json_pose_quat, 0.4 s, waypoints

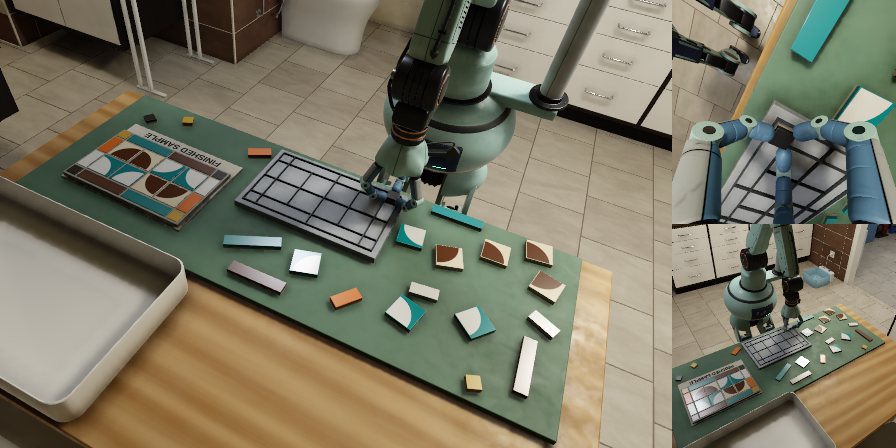R 342 -6 879, 1 0 -100, 100 1 1, 23, tips 0 -20 131, 17 10 132, -17 9 132. Base. Camera 1032 128 1516, -65 -23 -72, -42 90 9
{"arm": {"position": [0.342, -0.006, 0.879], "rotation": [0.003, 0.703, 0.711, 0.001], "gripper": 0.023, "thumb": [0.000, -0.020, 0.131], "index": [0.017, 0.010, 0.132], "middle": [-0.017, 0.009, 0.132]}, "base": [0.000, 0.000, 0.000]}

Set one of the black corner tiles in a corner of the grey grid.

{"arm": {"position": [0.341, -0.006, 0.879], "rotation": [0.002, 0.703, 0.711, 0.002], "gripper": 0.041, "thumb": [0.000, -0.028, 0.132], "index": [0.026, 0.015, 0.132], "middle": [-0.026, 0.014, 0.132]}}
